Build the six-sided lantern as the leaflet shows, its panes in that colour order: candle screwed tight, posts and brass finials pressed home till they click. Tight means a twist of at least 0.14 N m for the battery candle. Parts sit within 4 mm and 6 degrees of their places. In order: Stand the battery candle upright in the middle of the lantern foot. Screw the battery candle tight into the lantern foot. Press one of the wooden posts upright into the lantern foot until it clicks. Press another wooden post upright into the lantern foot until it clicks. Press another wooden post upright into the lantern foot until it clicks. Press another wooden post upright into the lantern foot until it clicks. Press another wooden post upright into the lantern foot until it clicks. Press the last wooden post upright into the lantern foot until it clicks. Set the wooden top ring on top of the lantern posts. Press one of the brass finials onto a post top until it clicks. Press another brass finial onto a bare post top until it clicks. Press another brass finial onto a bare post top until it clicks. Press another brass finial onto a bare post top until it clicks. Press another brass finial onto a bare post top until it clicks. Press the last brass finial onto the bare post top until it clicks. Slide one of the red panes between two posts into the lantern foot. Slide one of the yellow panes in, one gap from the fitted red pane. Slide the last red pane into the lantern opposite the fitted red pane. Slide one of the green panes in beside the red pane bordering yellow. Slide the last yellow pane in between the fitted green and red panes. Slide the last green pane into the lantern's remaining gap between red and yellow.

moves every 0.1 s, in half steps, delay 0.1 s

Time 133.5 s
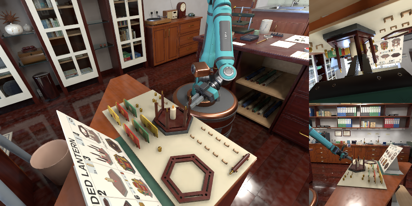C536 R536613400421542455550500413013

R501506503
R501500503
R501494503
R501492503
hold
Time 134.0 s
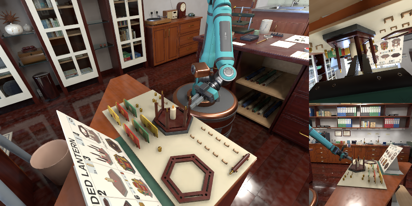C536 R536613400421543455550500413013

hold
hold
R501492503499500502515
hold
hold
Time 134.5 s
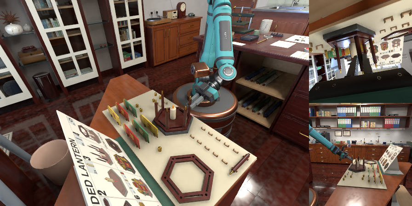C536 R536613400422543455550500413025

hold
R507494507
R525484516
R542470520502500497500
R556456517503500492500
R558452499508500484500
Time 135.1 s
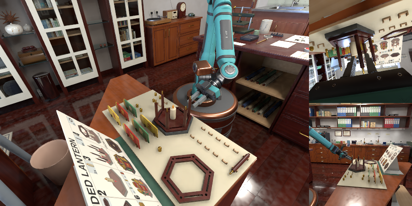C536 R539611401422543455550501413028

R556458472516498472500
R551472447522496462500
R547484428525494457500
R542494420527494455500
R540500416528494454500
